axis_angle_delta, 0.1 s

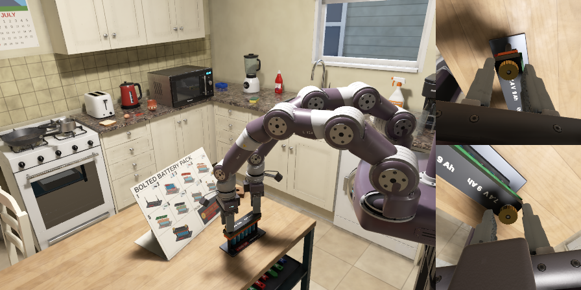R 492 37 121, -1 0 -100, 53 -85 -1, 37. L 543 182 122, 0 0 -100, 74 -67 0, 36. Base. Camera 120 986 831, 44 -80 -40, -88 -46 -5

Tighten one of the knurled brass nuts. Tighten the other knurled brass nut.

right position: -1.0 -1.3 3.9; rotation: -0.71 0.70 0.08 0.1
left position: -1.1 1.3 3.9; rotation: -0.08 0.28 -0.96 0.4
base: 0.0 0.0 0.0
